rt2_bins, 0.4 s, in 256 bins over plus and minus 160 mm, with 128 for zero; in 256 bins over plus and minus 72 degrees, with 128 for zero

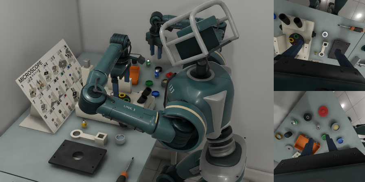R 357 -505 155, 1 -3 -100, -88 47 -2, 42. L 352 -6 268, 0 0 -100, 0 100 0, 110. Base. Camera -169 1226 1161, 29 -77 -56, -94 -34 -1

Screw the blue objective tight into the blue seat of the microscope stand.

0 125 120 116 129 128 129 158 128 128 128 128 128 128 0 128 128 128
